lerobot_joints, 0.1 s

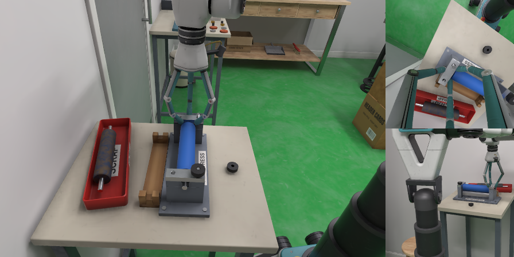R joints 74 58 -87 122 77 -86 -16, 489 -236 98, 0 0 -100, 16 99 0, 32, tips 0 -19 200, 20 13 199, -20 13 200. Torso joints 450. Camera 569 295 468, -14 -79 -60, -99 14 3
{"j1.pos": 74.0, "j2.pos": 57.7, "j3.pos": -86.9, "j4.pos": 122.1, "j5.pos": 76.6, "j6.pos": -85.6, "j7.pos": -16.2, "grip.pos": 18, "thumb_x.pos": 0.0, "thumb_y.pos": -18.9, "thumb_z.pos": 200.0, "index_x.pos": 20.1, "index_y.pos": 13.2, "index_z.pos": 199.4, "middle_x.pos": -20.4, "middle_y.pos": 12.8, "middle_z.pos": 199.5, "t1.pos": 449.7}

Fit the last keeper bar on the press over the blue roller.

{"j1.pos": 73.8, "j2.pos": 57.7, "j3.pos": -87.1, "j4.pos": 121.9, "j5.pos": 76.3, "j6.pos": -85.4, "j7.pos": -16.3, "grip.pos": 10, "thumb_x.pos": 0.0, "thumb_y.pos": -6.7, "thumb_z.pos": 196.6, "index_x.pos": 16.3, "index_y.pos": 3.9, "index_z.pos": 197.2, "middle_x.pos": -16.1, "middle_y.pos": 4.0, "middle_z.pos": 197.8, "t1.pos": 449.7}
